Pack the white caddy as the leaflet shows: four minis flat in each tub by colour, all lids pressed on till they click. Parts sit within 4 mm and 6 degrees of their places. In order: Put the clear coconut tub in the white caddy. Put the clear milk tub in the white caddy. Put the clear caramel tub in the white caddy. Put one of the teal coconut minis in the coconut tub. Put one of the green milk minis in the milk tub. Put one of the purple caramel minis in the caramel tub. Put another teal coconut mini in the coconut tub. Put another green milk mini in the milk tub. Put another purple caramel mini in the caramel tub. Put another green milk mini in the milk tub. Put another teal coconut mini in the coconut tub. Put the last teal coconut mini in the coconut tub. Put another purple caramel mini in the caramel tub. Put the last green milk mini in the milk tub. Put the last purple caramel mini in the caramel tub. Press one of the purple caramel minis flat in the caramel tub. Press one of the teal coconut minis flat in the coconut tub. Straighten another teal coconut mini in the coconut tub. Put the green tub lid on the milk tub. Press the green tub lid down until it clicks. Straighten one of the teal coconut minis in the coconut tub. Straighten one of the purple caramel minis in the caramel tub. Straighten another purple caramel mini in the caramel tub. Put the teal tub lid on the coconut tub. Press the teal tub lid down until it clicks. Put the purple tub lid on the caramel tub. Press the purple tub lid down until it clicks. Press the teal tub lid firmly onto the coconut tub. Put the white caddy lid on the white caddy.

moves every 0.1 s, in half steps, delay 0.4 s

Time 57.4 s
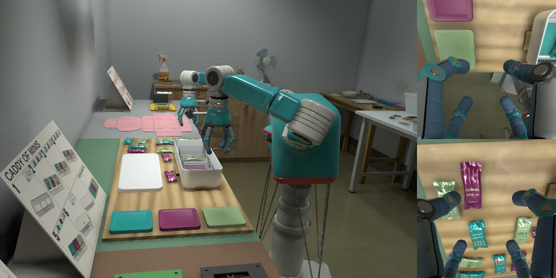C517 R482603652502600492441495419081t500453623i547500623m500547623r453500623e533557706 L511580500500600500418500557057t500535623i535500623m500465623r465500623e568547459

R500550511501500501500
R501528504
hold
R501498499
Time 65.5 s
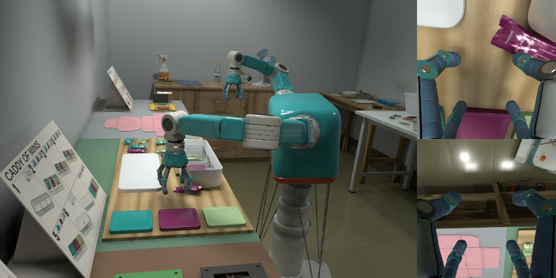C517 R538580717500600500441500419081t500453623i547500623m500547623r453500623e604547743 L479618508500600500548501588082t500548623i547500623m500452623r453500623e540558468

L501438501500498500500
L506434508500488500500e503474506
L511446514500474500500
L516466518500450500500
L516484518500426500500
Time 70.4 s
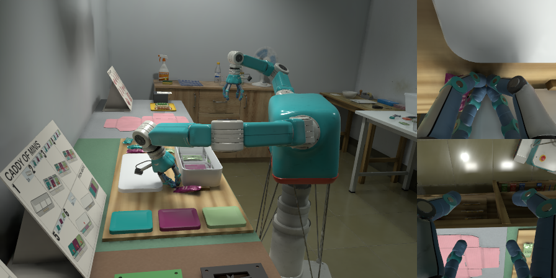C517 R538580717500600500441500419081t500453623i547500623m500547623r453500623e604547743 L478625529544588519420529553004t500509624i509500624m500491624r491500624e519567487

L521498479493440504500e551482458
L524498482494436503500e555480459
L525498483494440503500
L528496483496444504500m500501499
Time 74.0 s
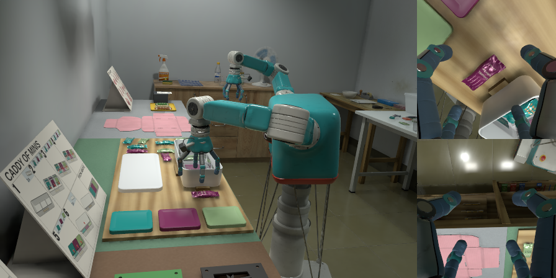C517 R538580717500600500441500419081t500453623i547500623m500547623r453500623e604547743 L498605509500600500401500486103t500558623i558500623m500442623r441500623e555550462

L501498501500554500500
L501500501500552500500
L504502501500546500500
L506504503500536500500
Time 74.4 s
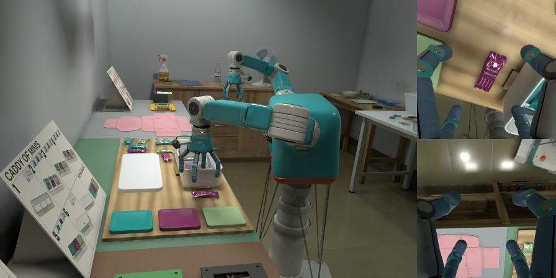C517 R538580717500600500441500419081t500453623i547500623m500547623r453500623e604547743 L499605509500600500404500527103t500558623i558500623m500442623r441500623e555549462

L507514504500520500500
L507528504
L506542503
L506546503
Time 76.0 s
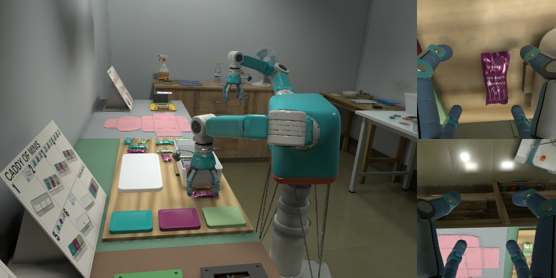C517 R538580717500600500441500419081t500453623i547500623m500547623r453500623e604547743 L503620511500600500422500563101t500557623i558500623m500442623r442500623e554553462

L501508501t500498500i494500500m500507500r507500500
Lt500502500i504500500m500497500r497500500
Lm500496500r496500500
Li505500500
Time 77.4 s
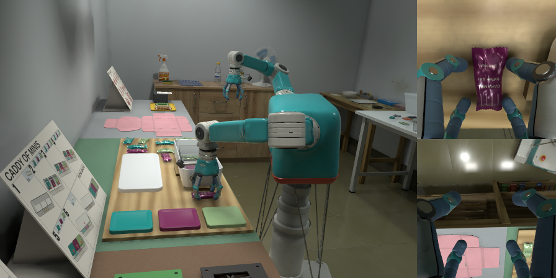C517 R539580717500600500441500419081t500453623i547500623m500547623r453500623e604547743 L505625512500600500419500558061t500537623i536500623m500463624r464500623e554554461

Lt500493498i489500497m500511497r512500497
Lt500492498i488500496m500511497r513500496
Lt500492498i487500496m500512497r514500496
hold
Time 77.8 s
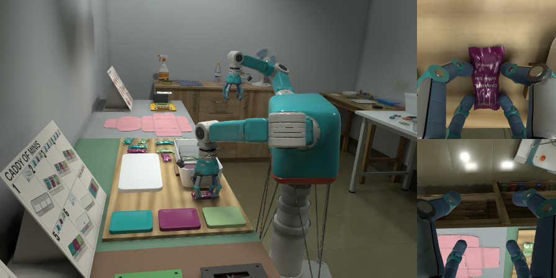C517 R538580717500600500441500419081t500453623i547500623m500547623r453500623e604547743 L505625512500600500419500558047t500530623i530500623m500470623r470500623e554554461

hold
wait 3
L500494500
L500468500
L500440500
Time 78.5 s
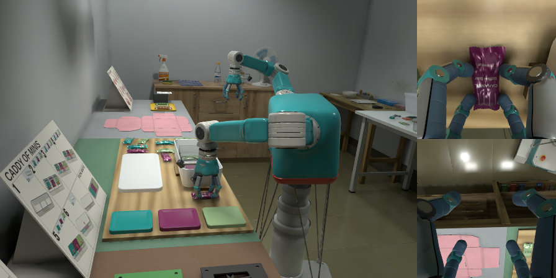C517 R538580717500600500441500419081t500453623i547500623m500547623r453500623e604547743 L505625512500600500419500558044t500529622i529500623m500471623r470500623e554554461

L501420501
L500414506e508478503
L497420523503512500500e494478508
L493432538506530500500
L492456548507554501500
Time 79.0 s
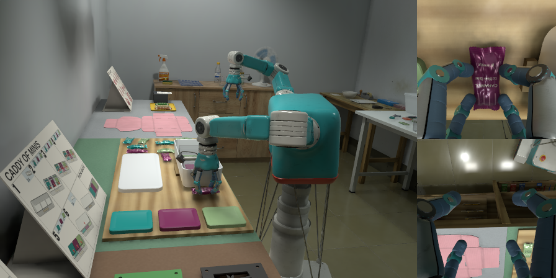C517 R538580717500600500441500419081t500453623i547500623m500547623r453500623e604547743 L505618512499600500419500558044t500529622i529500623m500471623r470500623e555552461

L490476552510574504500
L490490555510584507500
L492496554510586510500
L493498549511584511500
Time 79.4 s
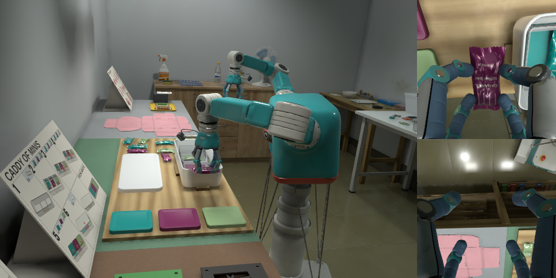C517 R539580717500600500441500419081t500453623i547500623m500547623r453500623e604547743 L504602517499600502425498566044t500529622i529500623m500471623r470500623e555548463

L492498548510584513500e477500511
L493498547508586514500e476502513
L494498545508586517500e479502513
L493498544510584518500
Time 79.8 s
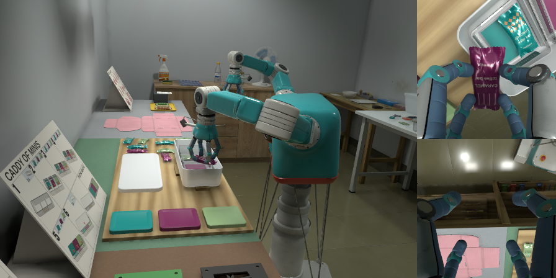C517 R538580717500600500441500419081t500453623i547500623m500547623r453500623e604547743 L502599529498600509477490597044t500529622i529500623m500471623r470500623e548548466

L492496545510584521500
L492498548508582523500
L493500552507582524500
L492500557506582525500
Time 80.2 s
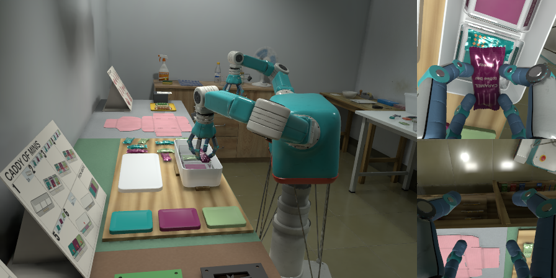C517 R538580717500600500441500419081t500453623i547500623m500547623r453500623e604547743 L500599539496598518541485590044t500529622i529500623m500471623r470500623e543549469

L490502558507582527500
L489504557507580530500e469512523
L492508554507580533500e472512523
L493512552506580534500
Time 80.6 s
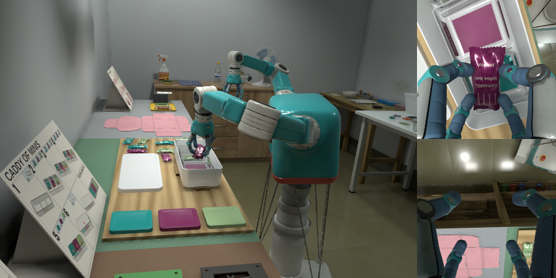C517 R538580717500600500441500419081t500453623i547500623m500547623r453500623e604547743 L499599550495596527588492547044t500529622i529500623m500471623r470500623e537551472

L493518547504574533500
L494530537504552524500
L496536527503528514500
L500524514500512506500
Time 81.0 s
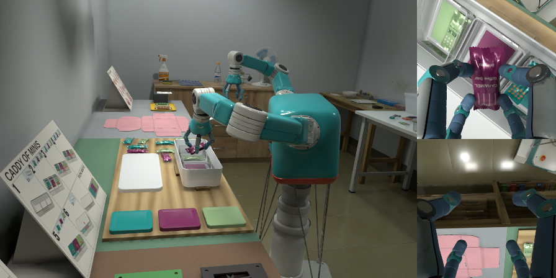C517 R538580717500600500441500419081t500453623i547500623m500547623r453500623e604547743 L496600563493593536598512487044t500529622i529500623m500471623r470500623e529554478

hold
L503498500500500500500
hold
L501500499
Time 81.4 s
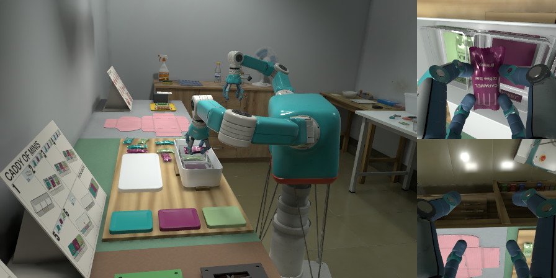C517 R538580717500600500441500419081t500453623i547500623m500547623r453500623e604547743 L495607572492591542581530450044t500529622i529500623m500471623r470500623e524560481

L501514499
L503530500500502500500
L503538500
L503538500500502503500
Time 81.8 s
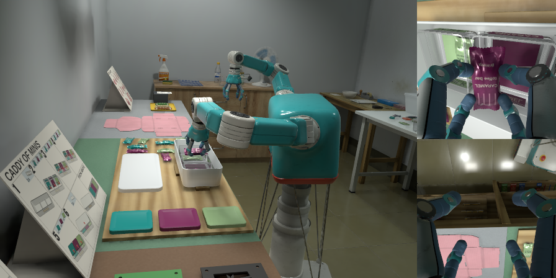C517 R538580717500600500441500419081t500453623i547500623m500547623r453500623e604547743 L495608573493591542581530449044t500529622i529500623m500471623r470500623e524561482

L503530500
L503520500
L501510499
hold
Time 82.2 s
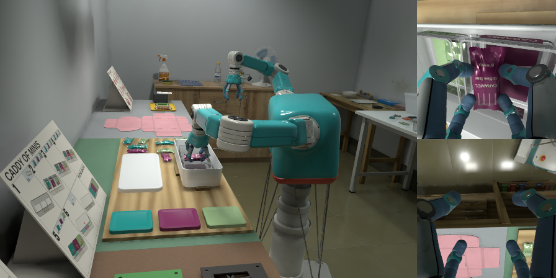C517 R538580717500600500441500419081t500453623i547500623m500547623r453500623e604547743 L495615573493591542580530448044t500529622i529500623m500471623r470500623e523564482

hold
hold
Lt500494498i489500496m500510497r512500496
Lt500499500i496500499m500504499r505500498
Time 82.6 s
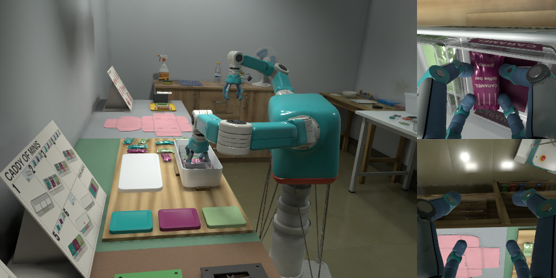C517 R538580717500600500441500419081t500453623i547500623m500547623r453500623e604547743 L495619573492591542580531448044t500529622i529500623m500471623r470500623e523566481

Lt500504501i503500500m500497500r498500500
Lt500506501i506500500m500494500r495500500
Lt500506501i506500500m500494501r495500500
Lt500505500
Li502500500m500498500
hold
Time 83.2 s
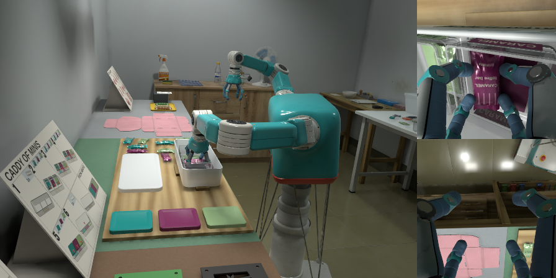C517 R538580717500600500441500419081t500453623i547500623m500547623r453500623e604547743 L495619573492591542580531448047t500530623i530500623m500470623r469500623e523566481

L501484501e499484501
L501460501e501476504
L500440500500500500500e503476503
L501434499t500499500e506472500
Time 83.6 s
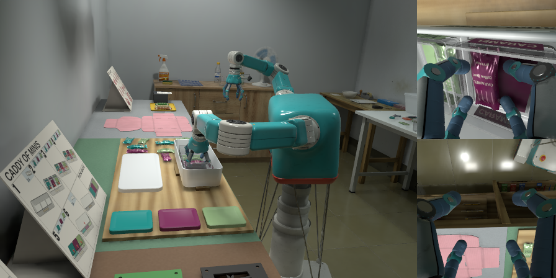C517 R538580717500600500441500419081t500453623i547500623m500547623r453500623e604547743 L495619573492591542580531448056t500535623i534500623m500465623r465500623e523566481

L501446499
L501472501t500498500
Lt500499500
L501498499
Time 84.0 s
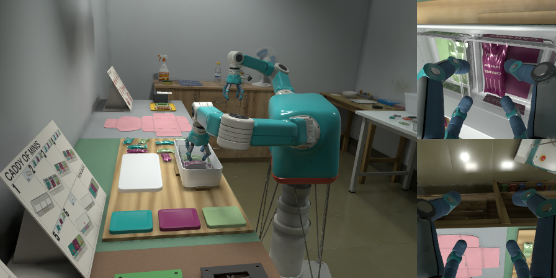C517 R538580717500600500441500419081t500453623i547500623m500547623r453500623e604547743 L495610573492591542580531448058t500536623i535500623m500465623r465500623e523562482

hold
L501482499
L500454500
L503428494
L504416484
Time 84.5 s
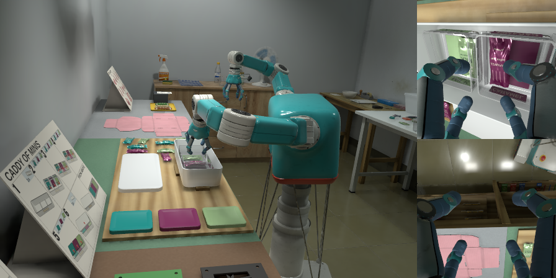C517 R538580717500600500441500419081t500453623i547500623m500547623r453500623e604547743 L495605573492591542580531448056t500535623i535500623m500465623r465500623e524559482

L508416469499498499500
L511424452497492494500
L518436428492476489500e548464469
L524452400484458482500
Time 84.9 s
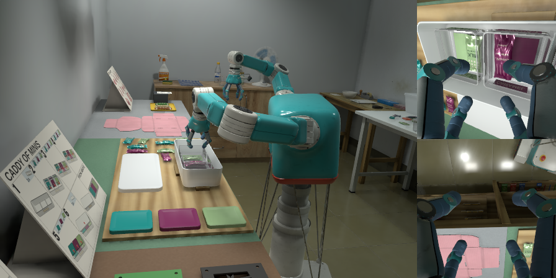C517 R538580717500600500441500419081t500453623i547500623m500547623r453500623e604547743 L495597572492591542580531448056t500535623i535500623m500465623r465500623e525556482

L530470380479444476500
L531486373477438475500
L531494373476438479500
L532498371476440482500
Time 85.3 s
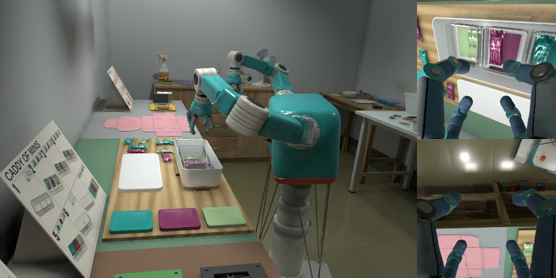C517 R538580717500600500441500419081t500453623i547500623m500547623r453500623e604547743 L498581561493592538585525454056t500535623i535500623m500465623r465500623e532549477

L530500371479446487500
L530502374480452492500
L527506391482460493500
L520512418486466494500
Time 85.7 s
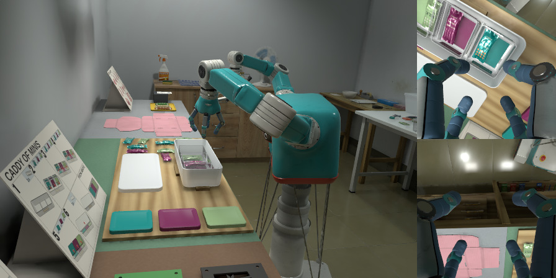C517 R538580717500600500442500419081t500453623i547500623m500547623r453500623e604547743 L504577533496598520600505494056t500535623i535500623m500465623r465500623e548546467

L511512452489478497500
L506506480494490500500
hold
hold
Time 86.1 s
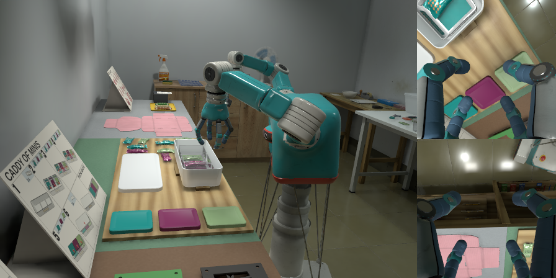C517 R539580717500600500441500419081t500453623i547500623m500547623r453500623e604547743 L509578506499600505595500531056t500535623i535500623m500465623r465500623e564547460

hold
B500500503
B499500510
B499500522
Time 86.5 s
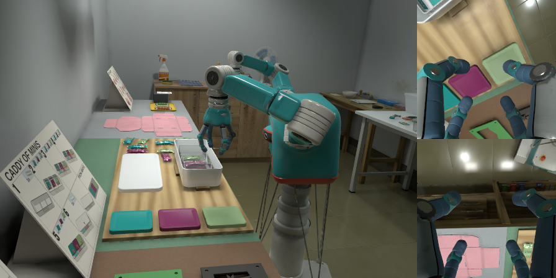C517 R539580717500600500441500419081t500453623i547500623m500547623r453500623e604547743 L511580500499600500591501541056t500535623i535500623m500465623r465500623e568547459

L506496497 B498500534
B497501544
R499498499 B497502554
B497503562
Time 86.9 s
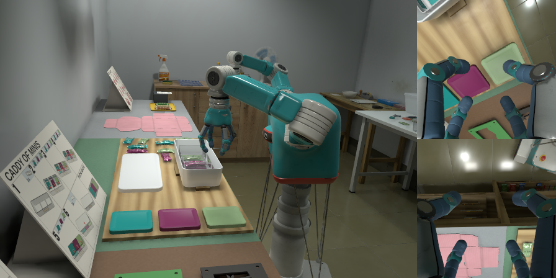C517 R537580716500600500443500418081t500453623i547500623m500547623r453500623e603547743 L512580499500600500591500542056t500535623i535500623m500465623r465500623e569547459

R499498499 L501498499 B496505569
B495506573
B495508578
B495510582
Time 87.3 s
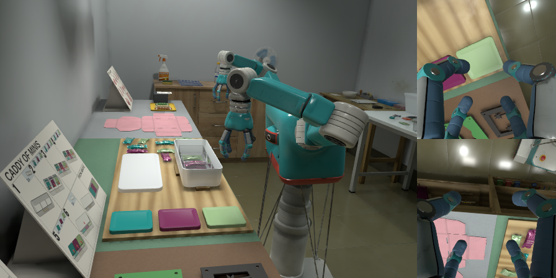C517 R523580707500600500454500411081t500453623i547500623m500547623r453500623e586547742 L528580487499600500584501554056t500535623i535500623m500465623r465500623e588547457

R499498499 L500498500501498499500 B495512584
L503498500 B495514582
L501498499500500500500 B495516579
L500498500 B496518575
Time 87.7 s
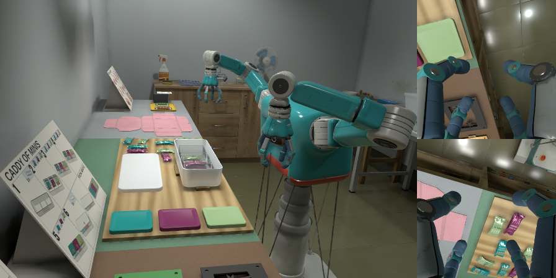C517 R504580689500600500474500404081t500453623i547500623m500547623r453500623e560547737 L555580475499600500571501570056t500535623i535500623m500465623r465500623e618547457

B497520569
B498521560
R501498501 B499523552
L500498500 B501524544
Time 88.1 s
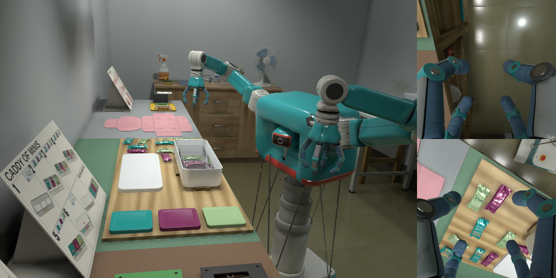C517 R488580666500600500495500400081t500453623i547500623m500547623r453500623e531547724 L584580468500600500554500584056t500535623i535500623m500465623r465500623e651547465

B502525531
L497498500 B503526515
R501498504
hold
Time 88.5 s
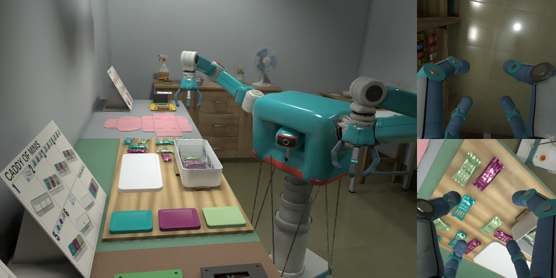C517 R481580648500600500510500401081t500453623i547500623m500547623r453500623e514547712 L605580468500600500541500591056t500535623i535500623m500465623r465500623e673547475

R503496503
hold
hold
R501498501 L500498500
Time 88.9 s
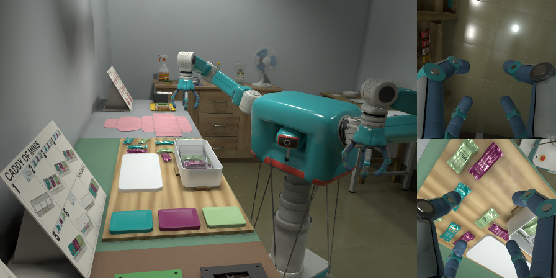C517 R478580643500600500515500401081t500453623i547500623m500547623r453500623e507547706 L611580468500600500537500593056t500535623i535500623m500465623r465500623e680547479

hold
hold
hold
R477498508500522500500 B500500500
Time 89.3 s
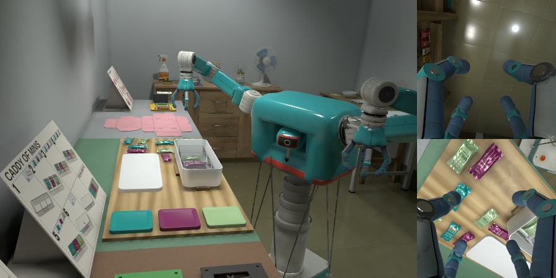C517 R478580643500600500515500401081t500453623i547500623m500547623r453500623e507547706 L611580468500600500537500593056t500535623i535500623m500465623r465500623e680547479

R456500516500546500500
R453506518500562500500
R451514516500572500500
R449528514500566500500
